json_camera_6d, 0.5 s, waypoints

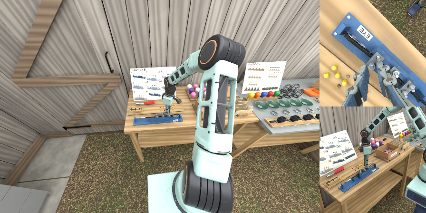R 65 41 846, 0 68 73, -45 65 -61, 18. Base. Camera 725, 0 -69 -73
{"arm": {"position": [0.065, 0.041, 0.846], "rotation": [0.894, 0.331, -0.301, -0.447, 0.655, -0.610], "gripper": 0.018}, "base": [0.000, 0.000, 0.000]}

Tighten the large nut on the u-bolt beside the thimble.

{"arm": {"position": [0.071, 0.039, 0.850], "rotation": [0.214, 0.717, -0.663, -0.977, 0.155, -0.149], "gripper": 0.009}, "base": [0.000, 0.000, 0.000]}
